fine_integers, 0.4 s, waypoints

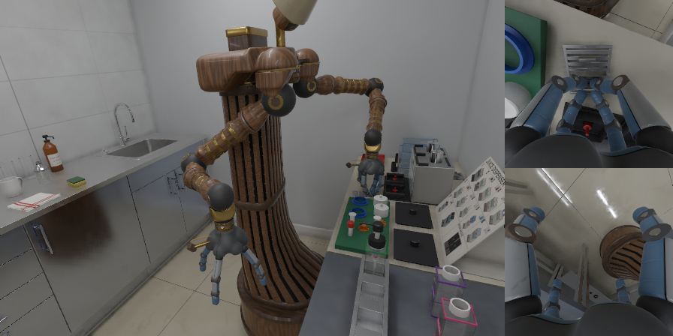R 3 -617 56, 0 0 -100, 0 100 0, 195, tips 0 -110 179, 109 0 179, 0 109 179, -109 0 179. L 421 163 22, 1 -2 -100, -85 53 -2, 15, tips 0 17 178, 18 0 179, 0 -18 179, -18 0 179. Base. Camera 383 -1243 695, -37 86 -36, 93 36 -9
268,-61665,5641,-4,-31396,-23,19540,0,-10961,17892,10943,2,17897,1,10941,17898,-10942,2,17898,42142,16301,2213,15221,-27399,380,1532,0,1686,17840,1776,0,17892,44,-1806,17903,-1792,4,17854,0,0,0

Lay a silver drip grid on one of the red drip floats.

287,-61657,5661,-4,-31398,-16,19540,0,-10955,17894,10935,2,17900,1,10935,17900,-10935,2,17900,42188,16268,2078,15220,-27390,421,944,0,1325,17827,986,6,17727,28,-1303,17743,-1119,10,17739,1,-9,1
